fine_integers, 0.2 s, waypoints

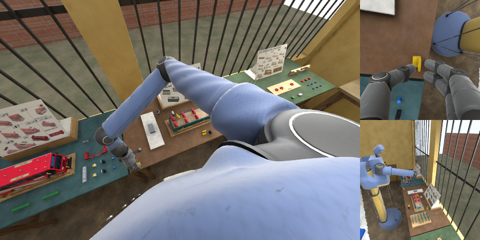R 438 141 73, -5 -1 -100, -100 1 5, 19, tips 0 -22 177, 15 20 179, -15 20 178. Base. Head -27 57. Camera 120 -35 919, 49 -25 -84, -46 -89 0
43785,14146,7327,21872,-22007,-481,1890,0,-2156,17670,1517,1965,17854,-1517,2003,17823,0,0,0,-4785,9866

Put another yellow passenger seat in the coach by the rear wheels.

43743,14237,6445,21876,-22001,-473,1156,0,-1656,17670,1517,1365,17854,-1517,1503,17823,3,-2,-4,-4790,9865
